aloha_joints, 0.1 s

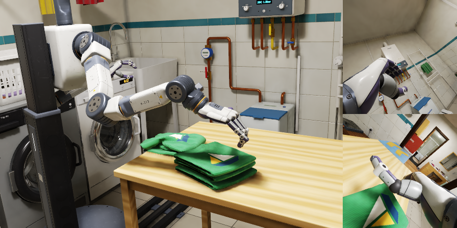R joints -33 45 82 74 47 -59 -7, 147 -888 918, 12 -21 -97, 48 -84 24, 20, tips 116 39 44, 21 73 125, 4 74 125, -13 74 122, -29 103 103. L joints -23 13 -4 136 55 -12 -41, 457 141 982, 85 -34 -41, -38 15 -91, 40, tips 15 -19 124, 21 -75 125, 4 -74 125, -13 -75 121, -27 -77 109. Torso joints 678. Base. Camera -594 -1581 1314, 58 77 -28, 78 -62 -7
[-0.394, 0.231, -0.066, 2.378, 0.963, -0.217, -0.715, 0.42, 0.015, -0.019, 0.124, 0.021, -0.075, 0.125, 0.004, -0.074, 0.125, -0.013, -0.075, 0.121, -0.027, -0.077, 0.109, -0.583, 0.794, 1.430, 1.292, 0.827, -1.024, -0.117, 0.21, 0.116, 0.039, 0.044, 0.021, 0.073, 0.125, 0.004, 0.074, 0.125, -0.013, 0.074, 0.122, -0.029, 0.103, 0.103, 0.678, 0.000, 0.000, 0.000]

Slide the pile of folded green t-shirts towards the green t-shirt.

[-0.394, 0.232, -0.066, 2.378, 0.963, -0.217, -0.715, 0.42, 0.015, -0.019, 0.124, 0.021, -0.074, 0.125, 0.004, -0.075, 0.125, -0.013, -0.075, 0.121, -0.028, -0.076, 0.109, -0.536, 0.825, 1.357, 1.287, 0.668, -1.029, 0.077, 0.20, 0.116, 0.039, 0.044, 0.021, 0.073, 0.125, 0.004, 0.074, 0.125, -0.013, 0.074, 0.122, -0.028, 0.105, 0.102, 0.678, 0.000, 0.000, 0.000]
